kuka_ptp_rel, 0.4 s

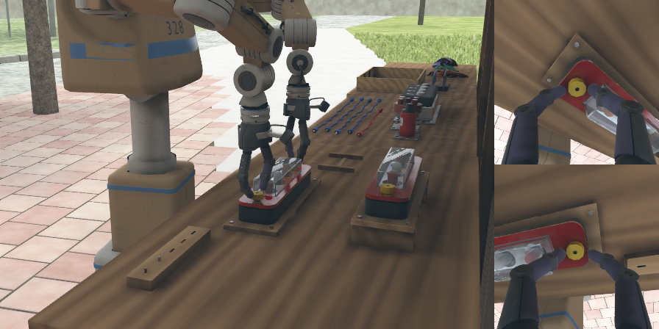R joints 90 34 -116 113 -62 -10 -80, 325 -225 88, 1 7 -100, -40 -91 -7, 32, tips 0 -24 146, 0 24 147. L joints 87 1 -112 81 -64 1 -66, 371 60 86, -1 -6 -100, 55 -83 5, 31, tips 0 24 146, 0 -23 146. Torso joints 640. Base. Camera 546 -1359 476, -20 94 -28, 98 21 0

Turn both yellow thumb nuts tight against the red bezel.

R: PTP_REL {A1 3.44, A2 -2.61, A3 -6.19, A4 0.31, A5 4.69, A6 0.70, A7 -49.23}
R: GRIP(24.0)
R: SET_thumb({thumb_x 0.0, thumb_y 5.6, thumb_z 0.1})
R: SET_index({index_x 0.0, index_y -7.1, index_z 0.1})
L: PTP_REL {A1 -4.46, A2 -2.76, A3 5.95, A4 -5.50, A5 -8.13, A6 -5.00, A7 48.37}
L: GRIP(24.5)
L: SET_thumb({thumb_x 0.0, thumb_y -5.9, thumb_z 0.0})
L: SET_index({index_x 0.0, index_y 5.1, index_z 0.1})
